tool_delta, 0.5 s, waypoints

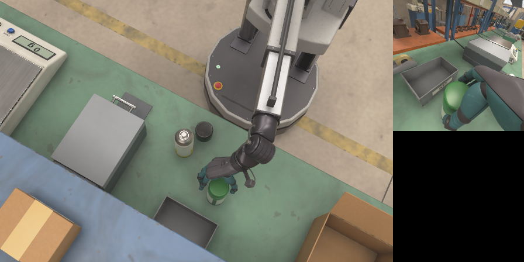R 95 1389 263, 1 92 -40, -99 8 15, 84, tips 15 -1 122, 21 98 121, 4 98 123, -13 96 119, -28 96 102. Camera 1544, 2 95 31, 100 -2 0

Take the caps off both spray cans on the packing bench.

R501497501500500500471t500512500i500487502m500484500r500486500l500490503
